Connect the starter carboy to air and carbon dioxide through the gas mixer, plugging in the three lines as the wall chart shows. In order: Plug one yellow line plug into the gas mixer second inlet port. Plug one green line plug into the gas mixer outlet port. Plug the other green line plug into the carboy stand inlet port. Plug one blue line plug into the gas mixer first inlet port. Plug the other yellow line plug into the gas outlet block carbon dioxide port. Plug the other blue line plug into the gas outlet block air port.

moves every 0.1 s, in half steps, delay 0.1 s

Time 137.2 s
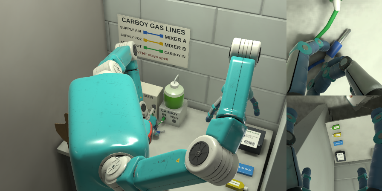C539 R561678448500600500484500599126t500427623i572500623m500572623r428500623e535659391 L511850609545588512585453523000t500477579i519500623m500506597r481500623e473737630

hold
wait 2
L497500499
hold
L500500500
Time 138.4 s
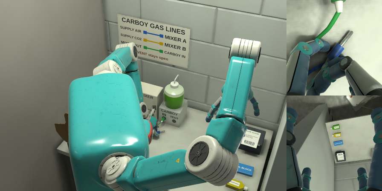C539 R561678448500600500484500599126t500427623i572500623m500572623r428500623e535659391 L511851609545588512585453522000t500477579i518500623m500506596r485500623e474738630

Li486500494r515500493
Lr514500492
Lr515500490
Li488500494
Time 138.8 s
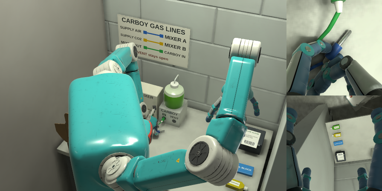C539 R561678448500600500484500599126t500427623i572500623m500572623r428500623e535659391 L511851609545588512585453523000t500477579i515500623m500506596r492500620e474738630

Lr513500491
Lr512500492
Li487500494
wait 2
L498488501
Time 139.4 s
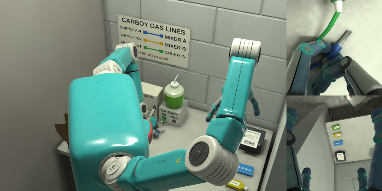C539 R561678448500600500484500599126t500427623i572500623m500572623r428500623e535659391 L511851609545588512585453523000t500477579i515500623m500506596r493500620e474738630

L497476499500496500500e505480504
L492464502500490500500
L485456506500484500500
L467452510500478500500
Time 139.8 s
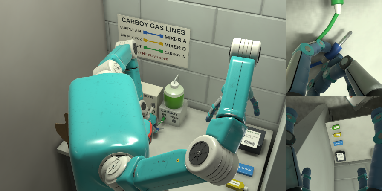C539 R561678448500600500484500599126t500427623i572500623m500572623r428500623e535659391 L510846609544589514584453527000t500477579i516500623m500507596r493500619e474735631

L453456513500472500500
L440464520500470500500
L431472524500472500500
L428480526500474500500
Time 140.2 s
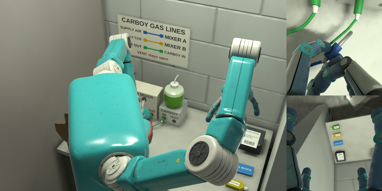C539 R561678448500600500484500599126t500427623i572500623m500572623r428500623e535659391 L499837613540589523577453544000t500477579i516500623m500506597r493500619e467727633

L428486526500476500500
L427492529500476500500
L428496531500476500500
L431498531500476500500
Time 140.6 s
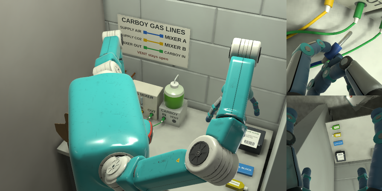C539 R561678448499600500484500599126t500427623i572500623m500572623r428500623e535659391 L483835620536588530567453557000t500477579i516500623m500506596r493500619e458723634

L430502534500476500500
L431506536500476500500
L432508538500476500500
L439510538501476502500
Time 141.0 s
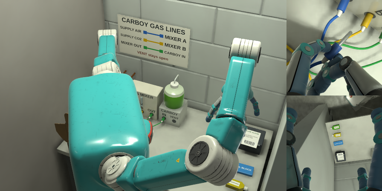C539 R561678448499600500484500599126t500427623i572500623m500572623r428500623e535659391 L468836627530588536556453569000t500477579i516500623m500506597r493500619e452722634

L446512539501476502500e497506499
L456514541500474500500
L468516542500476500500
L477516539500482500500
